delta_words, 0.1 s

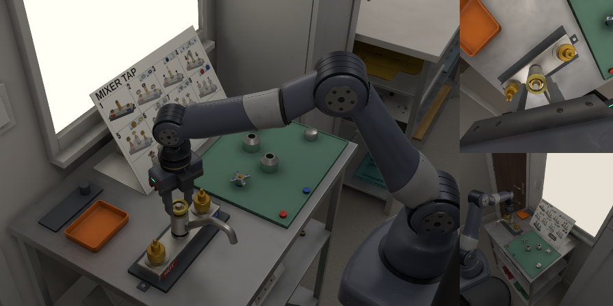R -107 928 899, 1 100 0, 79 -1 62, 41. Base. Camera 1917, 1 65 76, 100 -1 0

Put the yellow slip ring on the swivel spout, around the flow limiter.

R left 1 down 11 tipaway 0 close 12 B500500500
